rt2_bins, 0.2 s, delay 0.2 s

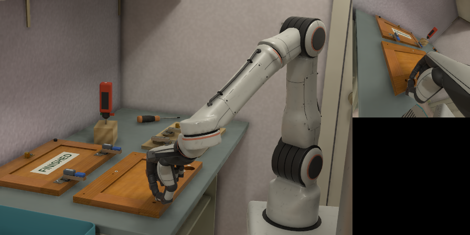R 436 158 830, 9 -14 -99, 53 -83 17, 0, tips 25 53 155, 26 77 158, 9 62 98, -14 58 86, -31 57 78. Camera 274 1383 1391, 10 -96 -26, -99 -11 3

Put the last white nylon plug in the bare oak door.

0 130 129 127 128 128 128 255 128 128 128 128 128 128 128 128 128 128 128 128 128 128 128
